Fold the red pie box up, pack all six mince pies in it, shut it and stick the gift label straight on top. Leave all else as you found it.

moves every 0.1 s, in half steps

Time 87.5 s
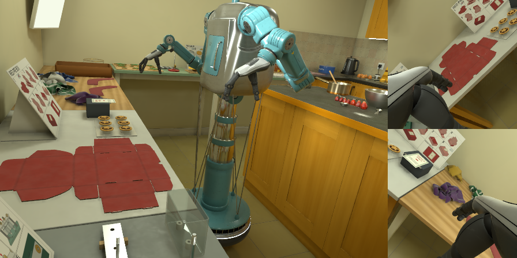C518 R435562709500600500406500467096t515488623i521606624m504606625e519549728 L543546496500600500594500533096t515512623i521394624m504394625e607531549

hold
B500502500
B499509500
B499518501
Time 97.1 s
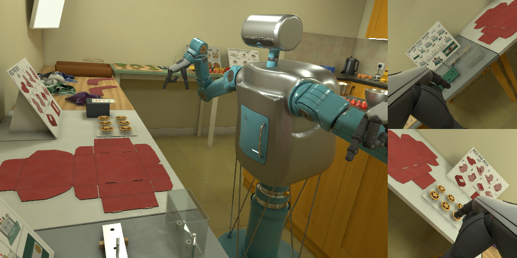C518 R481562600500600500407500464072t515488623i516605624m506543574e523572646 L593548390499600502593500537072t515512623i516395624m506456574e645560417

L477520496508500504500e485518493
L475522496508500504500e483518493
L469524496508498504500e480520492
L461526497510498503500e478522491
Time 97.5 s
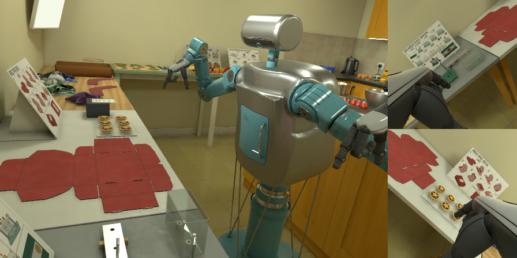C518 R481562600500600500407500464072t515488623i516605624m506543574e523572646 L587553389496600508593500537072t515512623i516395624m506456574e642564416

L457528499510500505500e473524491
L451528499510502505500e471524489
L445530501510502503500e465522487
L440528505510502503500e461524486
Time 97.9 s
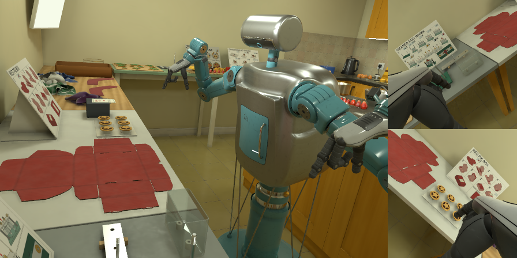C518 R481562600500600500407500464072t515488623i516605624m506543574e523572646 L576559389494599516593500536072t515512623i516395624m506456574e635569413

L435526509508502505500e460526489
L430526513508502504500e457522488
L424524515508504504500e452518485
L420518519508506504500e448516485
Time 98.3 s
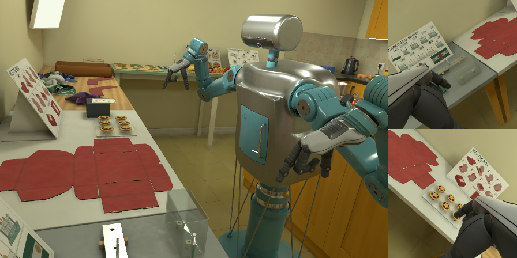C518 R481562600500600500407500464072t515488623i516605624m506543574e523572646 L561564392492597522594500534072t515512623i516395624m506456574e626574410

L417516524505506502500e445514484
L417512528503506503500e443510484
L416508533503508503500e441508485
L416504539503508503500e440502486
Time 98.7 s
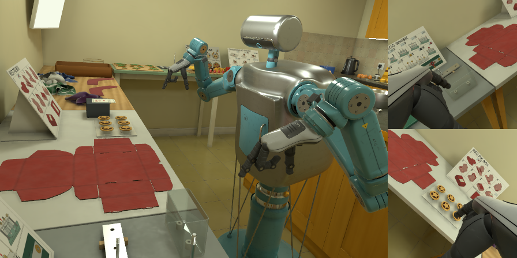C518 R481562600500600500407500464072t515488623i516605624m506543574e523572646 L543566399493596526596500529072t515512623i516395624m506456574e614575406

L418502545503510503500e438500488
L418500549505510502500e436496489
L421496552504510501500e436492489
L426494554504510499500e437486491
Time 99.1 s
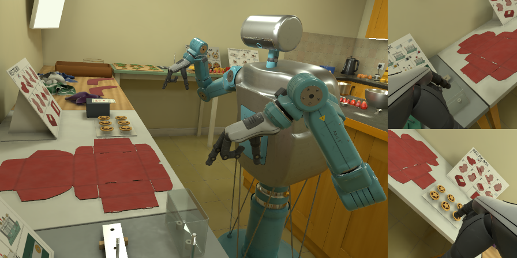C518 R481562600500600500407500464072t515488623i516605624m506543574e523572646 L528566408495596528597499522072t515512623i516395624m506456574e601574403

L429492558502510499500
L434490558500510500500
L439492556497508499500e447474494
L445492554495508498500e454468491
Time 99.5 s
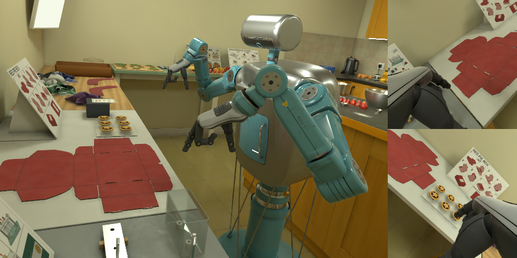C518 R481562600500600500407500464072t515488623i516605624m506543574e523572646 L512564421499596527599497515072t515512623i516395624m506456574e588569402

L452492549493506498500e457464492
L457492545493504498500e460464495
L463494543490504497500e463462497
L468494539490504497500e467462497
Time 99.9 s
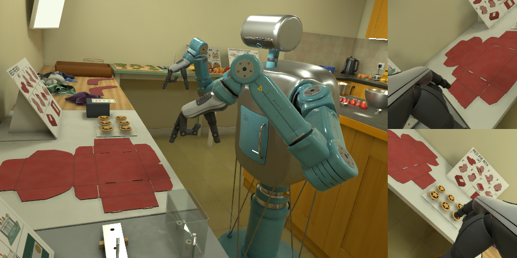C518 R481562600500600500407500464072t515488623i516605624m506543574e523572646 L504563430503598520599495512072t515512623i516395624m506456574e579561401

L471496532490502497500e471462498
L475498526490500497500e477462500
L478498523489498498500e482462498
L482498519489498498500e483464500
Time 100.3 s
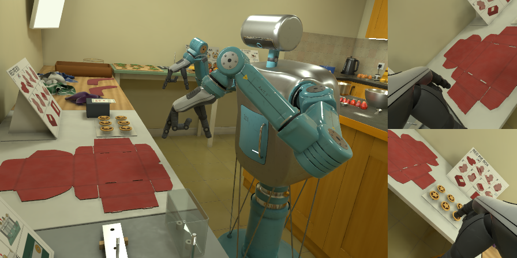C518 R481562600500600500407500464072t515488623i516605624m506543574e523572646 L498562435505599512599493512072t515512623i516395624m506456574e574552400

L486500514489498498500e485468501
L486500509491498499500e489470500
L489500506491498499500e493472498
L491500503493498498500e494476500
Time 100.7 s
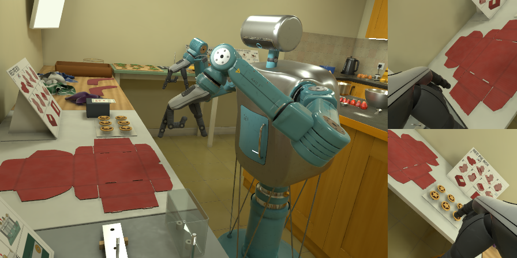C518 R481562600500600500407500464072t515488623i516605624m506543574e523572646 L496562437507600505599493514072t515512623i516395624m506456574e571546400

L492500503494498500500e496478501
L496500501494498500500e498482501
L496500501496498499500e496484501
L496500501497498499500
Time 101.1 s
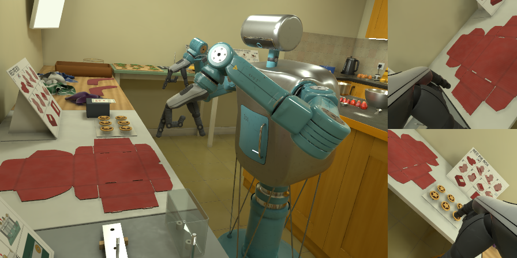C518 R481562600500600500407500464072t515488623i516605624m506543574e523572646 L495562437507600502598493516072t515512623i516395624m506456574e570542401

hold
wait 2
R499500498
R496500495497498499500
R491502488496498499500e492502495
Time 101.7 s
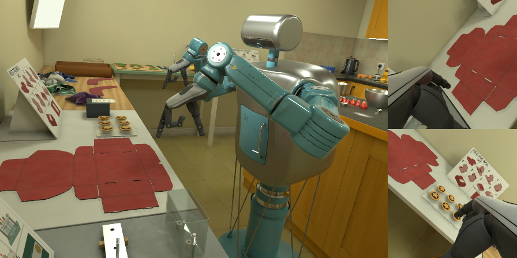C518 R481562599501600499407500464072t515488623i516605624m506543574e523572646 L495562437507600501598493516072t515512623i516395624m506456574e570541401

R489502481495496498500e484504491
R484502474492496496500e478504487
R480502467490494497500e475504484
R477502461490494497500e472504481
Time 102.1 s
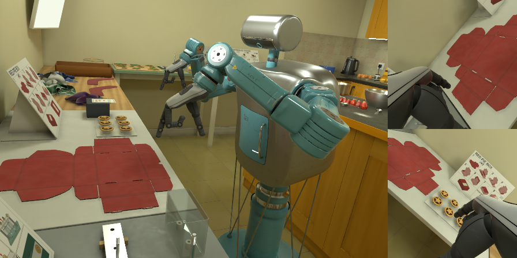C518 R478563595503600495408501461072t515488623i516605624m506543574e519573643 L495562437507600501598493516072t515512623i516395624m506456574e569542401

R475502454490492497500e467502478
R475500448490490495500e464500477
R473500442490490495500e461498474
R472498436490490497500e457494471
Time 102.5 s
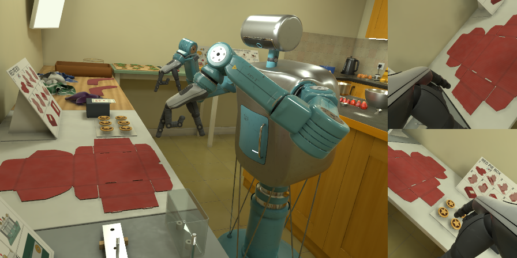C518 R472563583507599488411501455072t515488623i516605624m506543574e511572639 L495562437507600501598493516072t515512623i516395624m506456574e569542401

R473496431492490496500e454492466
R474496429494490496500e456486467
R476496428495490498500e459480468
R478496427497490499500e459478468
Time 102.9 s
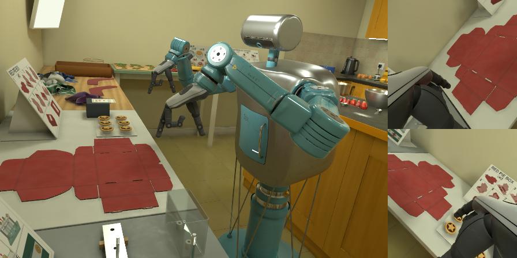C518 R467562568511598485415502448072t515488623i516605624m506543574e502569632 L495562437507600501598493516072t515512623i516395624m506456574e570541401

R479496429499490498500e458472466
R481496430502492499500e461466469
R483498436504494501500e464462471
R483500440507496502500e467460474
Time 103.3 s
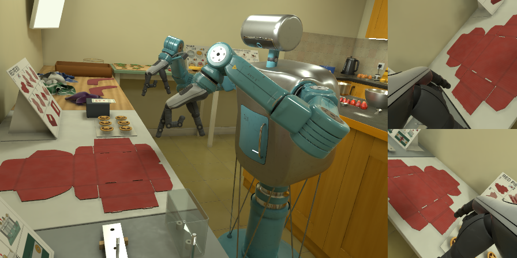C518 R463561553513598488418504443072t515488623i516605624m506543574e493561624 L495562437507600501598493516072t515512623i516395624m506456574e569541401

R483502447508496504500e472460476
R484502455508498504500e477458478
R484500463508500505500e481458482
R485502469508502505500e483460483
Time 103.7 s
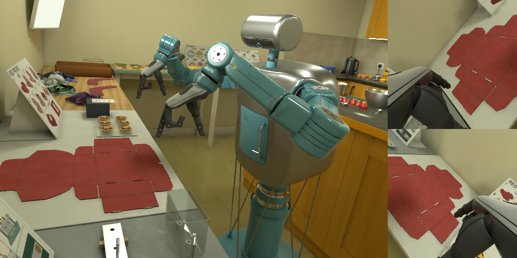C518 R460562543511599495419506442072t515488623i516605624m506543574e487553619 L495562437507600501598493516072t515512623i516395624m506456574e569542401

R484502474508502505500e486464486
R486502479508502505500e491466486
R486502486508502504500e493470488
R488502491506502504500e495476493
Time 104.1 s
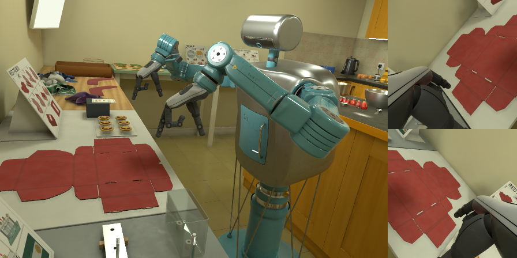C518 R457562539508600501418507444072t515488623i516605624m506543574e485545616 L495562437507600501598493516072t515512623i516395624m506456574e570541401

R492502495503502503500e497484497
R494500496503502503500e497488499
hold
hold
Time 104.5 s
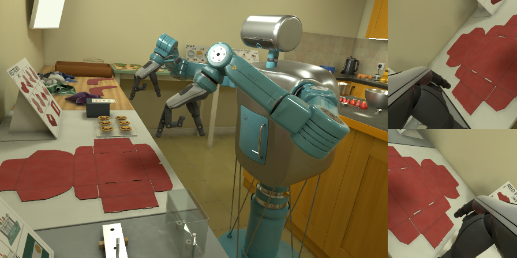C518 R455562538506600504417507445072t515488623i516605624m506543574e484543615 L495562437507600501598493516072t515512623i516395624m506456574e569542401

hold
R468530488 L466532489
R436562476 L434562477
R419580470 L418578472500500500500
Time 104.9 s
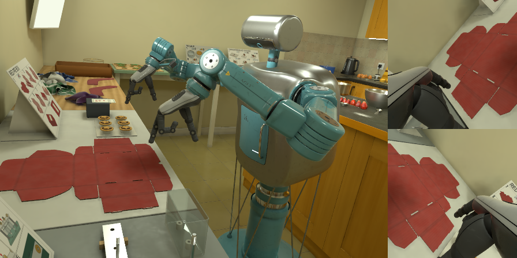C518 R449569536506600504417507445072t515488623i516605624m506543574e483545613 L488568435507600502598492516072t515512623i516395624m506456574e567545402

R421576471 L418576474
R424574472498500501500 L420576474499500503500e465524521
R421576471 L420578474e461524527
R421578471 L420578472
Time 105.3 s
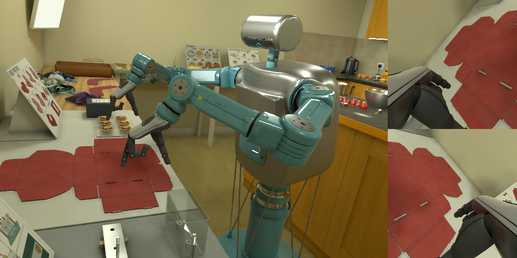C518 R432585529507600504417508445072t515488623i516605624m506543574e481552604 L471584429507600502598492516072t515512623i516395624m506456574e558550407

R426580472 L423580475
R438588476 L435588479
R453590483 L452590485
R475560490 L476562492
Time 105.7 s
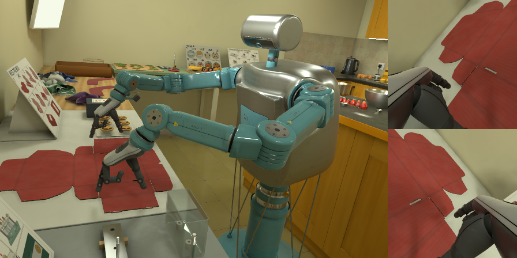C518 R419602524507600504417508445072t515488623i516605624m506543574e480559593 L458602425508600502598492516072t515512623i516395624m506456574e549557415

hold
R500502500 L500502500
hold
hold
